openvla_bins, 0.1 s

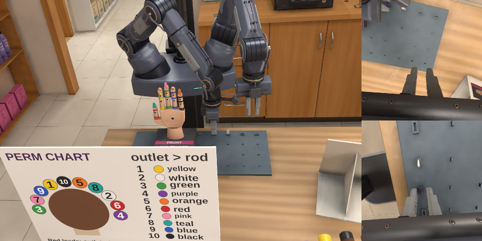R 131 36 1481, 9 81 58, -11 59 -80, 16. L 242 -33 1260, 9 81 58, 100 -8 -5, 16. Camera 1737, -9 -81 -58

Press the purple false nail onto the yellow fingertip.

128 128 128 128 128 128 0 128 128 128 128 128 128 38
